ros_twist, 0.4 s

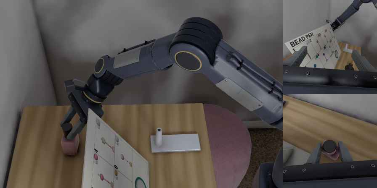R 608 -425 97, 61 26 -75, 39 -92 0, 40. L 409 92 292, 26 -96 -13, -97 -26 0, 110. Camera 485 271 1046, -8 -64 -76, -99 12 0

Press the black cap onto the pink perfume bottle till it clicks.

right_twist: {linear: {x: -0.023, y: -0.010, z: 0.050}, angular: {x: 0.00, y: 0.00, z: 0.00}}
right_gripper: {position: 0.040}
left_twist: {linear: {x: 0.000, y: 0.000, z: 0.000}, angular: {x: 0.00, y: 0.00, z: 0.00}}
left_gripper: {position: 0.110}
